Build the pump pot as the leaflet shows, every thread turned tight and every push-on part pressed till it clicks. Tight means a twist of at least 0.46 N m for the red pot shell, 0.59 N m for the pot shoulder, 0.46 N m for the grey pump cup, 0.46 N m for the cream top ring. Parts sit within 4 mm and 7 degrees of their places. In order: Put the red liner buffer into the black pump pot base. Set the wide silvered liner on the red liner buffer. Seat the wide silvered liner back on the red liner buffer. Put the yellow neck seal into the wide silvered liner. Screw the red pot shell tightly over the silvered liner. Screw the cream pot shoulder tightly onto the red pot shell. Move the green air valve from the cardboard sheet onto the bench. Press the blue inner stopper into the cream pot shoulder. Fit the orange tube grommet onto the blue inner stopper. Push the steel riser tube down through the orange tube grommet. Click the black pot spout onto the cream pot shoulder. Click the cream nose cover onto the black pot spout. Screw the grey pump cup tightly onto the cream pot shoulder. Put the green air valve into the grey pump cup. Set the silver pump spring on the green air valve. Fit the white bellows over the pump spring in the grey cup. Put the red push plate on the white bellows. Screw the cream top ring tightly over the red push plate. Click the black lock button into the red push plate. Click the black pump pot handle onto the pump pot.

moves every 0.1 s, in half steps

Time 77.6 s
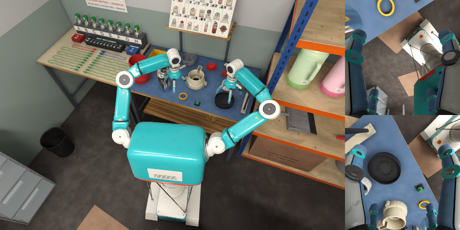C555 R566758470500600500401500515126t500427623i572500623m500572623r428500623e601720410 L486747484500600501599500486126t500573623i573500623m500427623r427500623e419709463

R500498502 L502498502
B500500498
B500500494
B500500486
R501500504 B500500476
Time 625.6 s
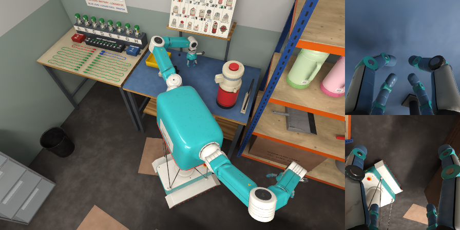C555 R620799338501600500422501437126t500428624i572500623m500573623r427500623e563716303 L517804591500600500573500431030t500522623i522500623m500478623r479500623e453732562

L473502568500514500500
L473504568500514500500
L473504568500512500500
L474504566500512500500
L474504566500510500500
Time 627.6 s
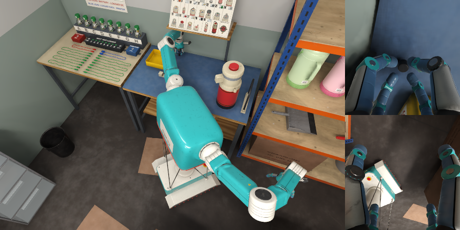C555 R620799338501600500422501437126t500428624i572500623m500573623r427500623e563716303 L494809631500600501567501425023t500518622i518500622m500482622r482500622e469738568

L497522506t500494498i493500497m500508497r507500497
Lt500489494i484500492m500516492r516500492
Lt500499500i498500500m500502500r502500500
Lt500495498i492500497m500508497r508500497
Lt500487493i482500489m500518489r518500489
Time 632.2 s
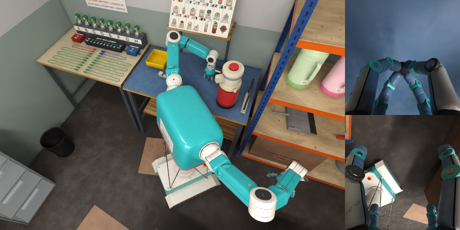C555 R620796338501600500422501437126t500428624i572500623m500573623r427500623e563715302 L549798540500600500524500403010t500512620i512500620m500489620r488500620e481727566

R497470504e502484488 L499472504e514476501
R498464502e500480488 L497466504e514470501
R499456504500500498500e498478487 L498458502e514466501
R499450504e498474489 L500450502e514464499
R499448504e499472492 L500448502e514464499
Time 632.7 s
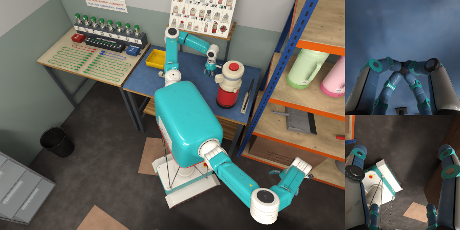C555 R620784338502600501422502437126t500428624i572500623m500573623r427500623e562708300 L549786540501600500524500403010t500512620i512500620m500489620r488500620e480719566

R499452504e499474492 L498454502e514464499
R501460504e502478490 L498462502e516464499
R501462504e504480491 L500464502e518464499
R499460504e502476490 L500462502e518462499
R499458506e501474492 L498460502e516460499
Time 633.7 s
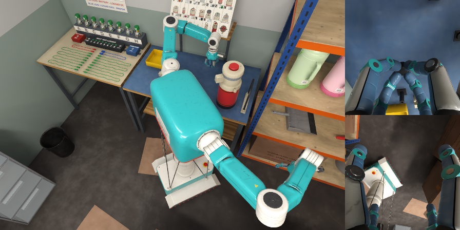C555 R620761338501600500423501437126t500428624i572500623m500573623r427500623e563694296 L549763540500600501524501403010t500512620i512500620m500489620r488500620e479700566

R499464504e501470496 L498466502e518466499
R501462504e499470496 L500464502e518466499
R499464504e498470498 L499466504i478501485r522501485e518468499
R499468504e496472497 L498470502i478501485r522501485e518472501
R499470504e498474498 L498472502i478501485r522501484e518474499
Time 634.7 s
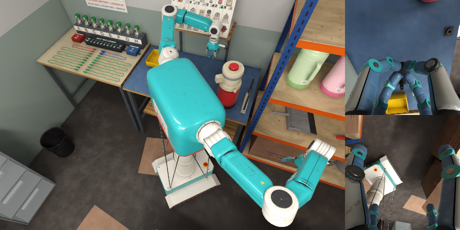C555 R620741338501600501422501437126t500428624i572500623m500573623r427500623e563679294 L549743540500600501524501403010t500512620i512500620m500489620r488500620e479683567

R499462506e498460500 L497462504e520468500
R499462506e498460500 L498464502e520470500
R499462506e498460500 L500464502e522472500
R501464506e498462500 L500466502e522474500
R499472504e500466498 L497474504i478501484r522501484e522478500
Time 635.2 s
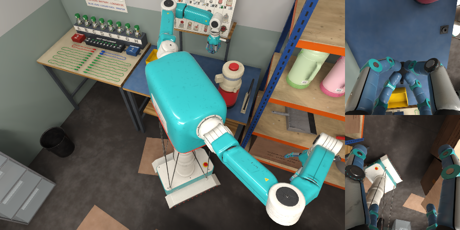C555 R620731338501600500423501437126t500428624i572500623m500573623r427500623e564669294 L549732540500600501524501403010t500512620i512500620m500489620r488500620e479675567

R499482506e498472498 L497484504e522486502
R499492506e498482500 L498492502e522498500
Re498492502 Li478501484r522501484
Li478501484r522501484
Li478501484r522501484
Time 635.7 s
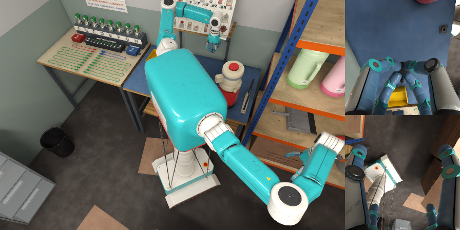C555 R620729338501600500423501437126t500428624i572500623m500573623r427500623e564666293 L549731540500600501524501403010t500512620i512500620m500489620r488500620e478673567

Li478501484r522501484
Li478501484r522501484
L507496493498502500500i478501484r522501484
L521484473498506500500i478501484r522501484
L538472450500510500500i478501484r522501484
L551462432500516500500i478501484r522501484
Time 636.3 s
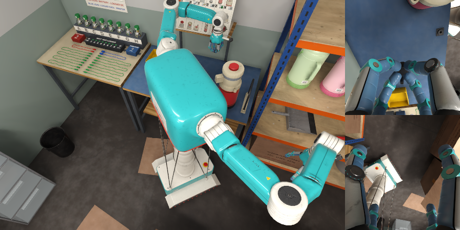C555 R620729338501600501422501437126t500428624i572500623m500573623r427500623e564666293 L554727534500600500520500402010t500512620i512500620m500489620r488500620e485674567

L559454421500522500500i478501484r522501484
L564450416500528500500i478501484r522501484
L568452417500538500500i478501484r522501484
L574454420500550500500i478501484r522501484
L576470427498562500500i478501484r522501484
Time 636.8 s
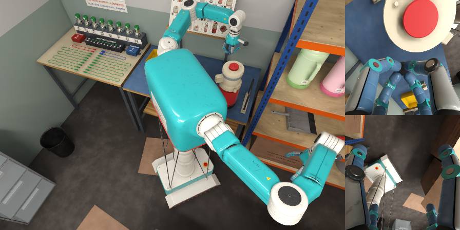C555 R620729338501600500422501437126t500428624i572500623m500573623r427500623e564666293 L572714511500600500488500401010t500512620i512500620m500489620r488500620e512672558

L576494430498570500500i478501484r522501484
L559518444498564498500i478501484r522501484
L535534464500548498500i478501484r522501484e560510450
L515532484500528498500i478501484r522501484e536506468
L503516496i478501484r522501484
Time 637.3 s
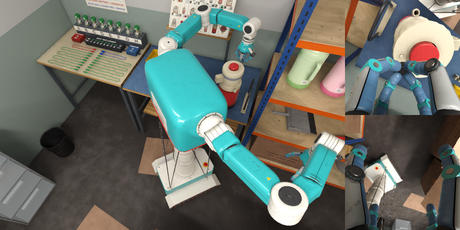C555 R620729338501600501422501437126t500428624i572500623m500573623r427500623e564666293 L586717498500600500442500418010t500512620i512500620m500489620r488500620e528675547

Li478501484r522501484
R499500506500500502500 Li478501484r522501484
Li478501484r522501484
Li478501484r522501484
Li478501484r522501484
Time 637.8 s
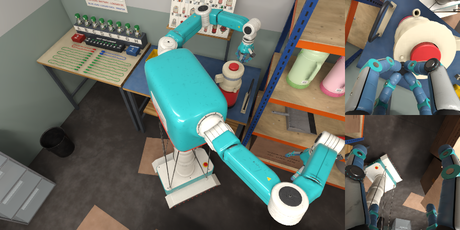C555 R620729338501600500422501437126t500428624i572500623m500573623r427500623e564667293 L586718498500600500442500419010t500512620i512500620m500489620r488500620e528675547

Li478502484r522501484
Li478502484r522502484
L496500501i478502484r522502484
Li478502484r522502484
Li478502484r522502484
Li478502484r522502484
Li478502484r522502484
Li478502484r522502484
L497506504i478502484r522502484
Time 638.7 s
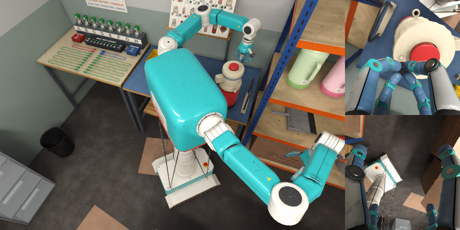C555 R620729338501600500422501437126t500428624i572500623m500573623r427500623e564667293 L586718498500600500442500419010t500512620i512500620m500489620r488500620e528675547

L499510504i478502484r522502484
L500512502i478502484r522502484
L500510502i478502484r522502484
L498510502i478502484r522502484
L498512502i478502484r522502484
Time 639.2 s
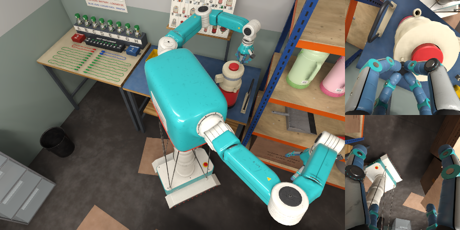C555 R620729338501600500423501437126t500428624i572500623m500573623r427500623e564667293 L586720498500600500442500419010t500512620i512500620m500489620r488500620e528676547

L497512504i478502484r522502484
L499510504i478502484r522502484
L499510504i478502484r522502484
L500510502i478502484r522502484
L498512502i478502484r522502484
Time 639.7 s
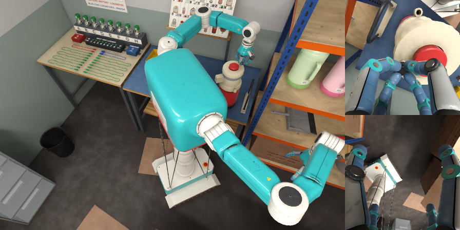C555 R620729338501600500422501437126t500428624i572500623m500573623r427500623e564667293 L587723498500600500442500419010t500512620i512500620m500489620r488500620e528678547

L498512502i478502484r522502484
L496510501i478502484r522502484
L496508501i478502485r522502484
L497508504i478502485r522502484
L497510504i478502485r522502484
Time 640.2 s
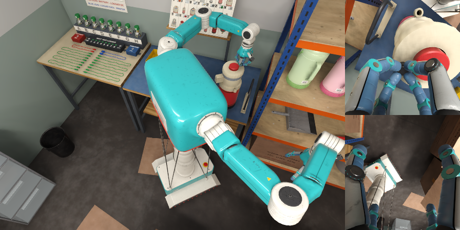C555 R620729338501600500422501437126t500428624i572500623m500573623r427500623e564667293 L587725498500600500442500419010t500512620i512500620m500489620r488500620e528679548

L498510502i478502484r522502484
L498508502i478502484r522502484
R499502504 L498508502i478502485m500520488r522502484
L498508502i478502485r522502484
L497510504i478502484r522502484
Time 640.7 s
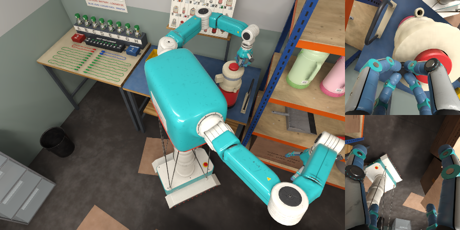C555 R620729338501600500423501437126t500428624i572500623m500573623r427500623e564666293 L587726498500600500442501419010t500512620i512500620m500488620r488500620e528680548

L497514504i478502485m500520487r522502484
L498516502i478502485r522502484
L498518502i478502485r522502484
L497502504500500500500i478502485r522502485
Li478502485r522502485
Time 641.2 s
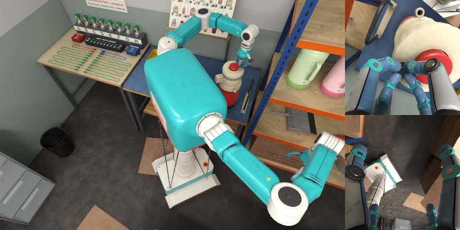C555 R620729338501600500422501437126t500428624i572500623m500573623r427500623e564666293 L586727498501600501442501419010t500512620i512500620m500488620r488500619e528680548

R501500504 Li478502485r522502485
Li478502485r522502485
Li478502485r522502485
Li478502485r522502485
L500504502500500502500t500487492i481502487m500517489r519502487
Lt500494497i491501495m500508496r509501495
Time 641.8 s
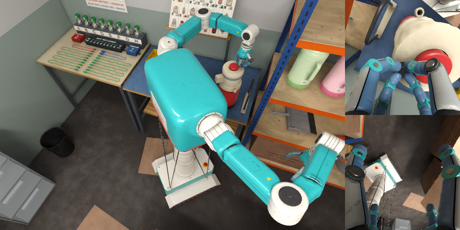C555 R620729338501600500422501437126t500428624i572500623m500573623r427500623e564666293 L587727498500600500442500419010t500512620i512500620m500488620r488500619e528680548

Lt500499500i499500500m500501500r501500500
Lt500499500i499500500m500501500r501500500
L497504504
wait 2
Lt500500499i500500499m500500499r501500499
L498502502
hold
Lt500499499i499500499m500501499r501500499
hold
Lt500499499
Lr502500499
hold
Lt500501499i501500500m500499500r500500499
Lt500502499
Lr499500499
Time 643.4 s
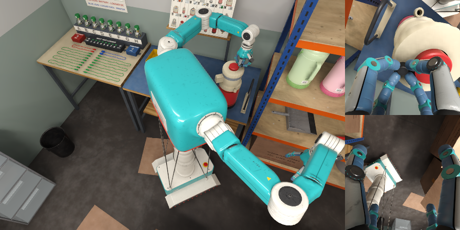C555 R620729338501600500422501437126t500428624i572500623m500573623r427500623e564666293 L587727498500600500442500419016t500516619i515500620m500486620r485500619e528680548

L497498504t500501501i501500500
L497496504
L498490502i501500501m500498501r499500501
L498486502t500503502i504500502m500495502r496500503
L498480502t500504502i505500503m500494503r495500504
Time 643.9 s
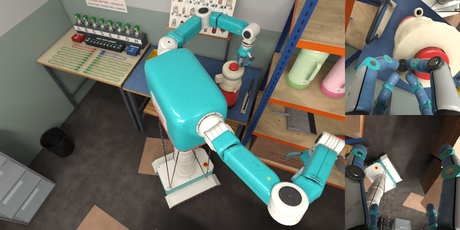C555 R620729338501600500422501437126t500428624i572500623m500573623r427500623e564666293 L587724498500600501442500419021t500518621i517500621m500483621r483500621e528679547

L498476502t500504502i505500502m500495502r495500503
L498474502t500503501m500496501
L497476504i503500501r497500501
L497486504
Lt500501500
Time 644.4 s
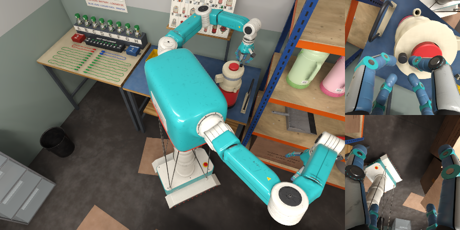C555 R620729338501600500422501437126t500428624i572500623m500573623r427500623e564666293 L587718498500600500442500419030t500522623i522500623m500478623r478500623e528675547

hold
L498502502
L500498502498498500500t500504500i504500500m500496500r496500500
L512480512500480500500
L526462523500460500500i503500500
L542456528500442500500
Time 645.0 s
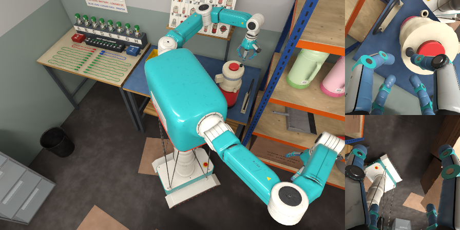C555 R620729338501600500422501437126t500428624i572500623m500573623r427500623e564666293 L591712501500600500460500408038t500526623i525500623m500475623r475500623e529673546

L554460526500430500500
L570482517502428498500
L580508505502434498500
L567524488500444498500
L545536476500454498500
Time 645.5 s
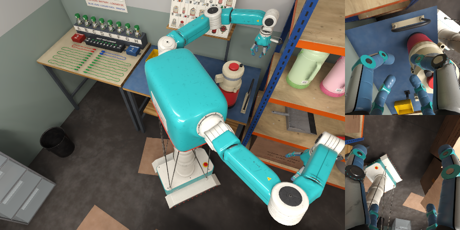C555 R620729338501600500422501437126t500428624i572500623m500573623r427500623e564666293 L609712501500600500519500402038t500526623i526500623m500474623r474500623e540670533

L516558470500468498500
L494582475500480498500
L487606481500488500500
L490620490500492500500
L491622494
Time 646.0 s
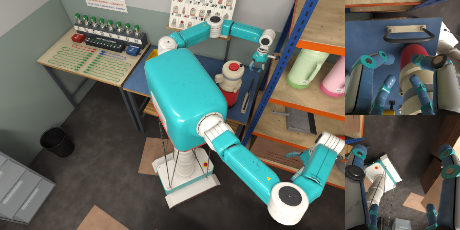C555 R620729338501600500422501437126t500428624i572500623m500573623r427500623e564666293 L610738496500600500535500406038t500526623i526500623m500474623r474500623e542682531

L492610497500498500500
L494588499
L496562501
L496532501
hold
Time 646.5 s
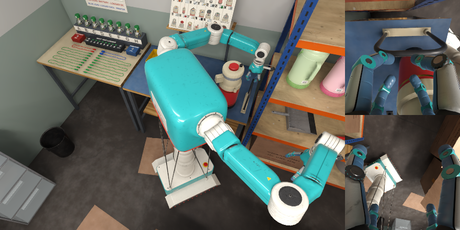C555 R620729338501600500422501437126t500428624i572500623m500573623r427500623e564666293 L609755495499600500535500406038t500526623i526500623m500474623r474500623e542693530

hold
hold
L499512492t500501500i501500500m500499500r499500500
L499522482500498498500
L498524477
L499518482500498500500
